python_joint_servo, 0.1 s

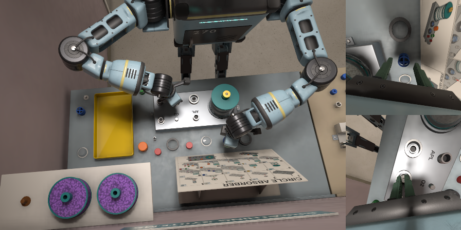R joints 122 57 -118 134 93 -62 -47, 320 -191 78, -12 22 -97, 86 50 1, 8. L joints 110 11 -105 81 -88 76 -41, 509 22 51, -1 1 -100, 94 -34 -1, 57. Torso joints 458. Base. Camera 736 -205 1133, -31 0 -95, 7 100 -2
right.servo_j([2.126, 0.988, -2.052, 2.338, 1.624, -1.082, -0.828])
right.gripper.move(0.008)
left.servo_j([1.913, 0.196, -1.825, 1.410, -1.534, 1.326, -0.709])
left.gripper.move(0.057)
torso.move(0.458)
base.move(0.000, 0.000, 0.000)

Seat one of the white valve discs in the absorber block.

right.servo_j([2.115, 0.986, -2.057, 2.335, 1.609, -1.075, -0.825])
right.gripper.move(0.000)
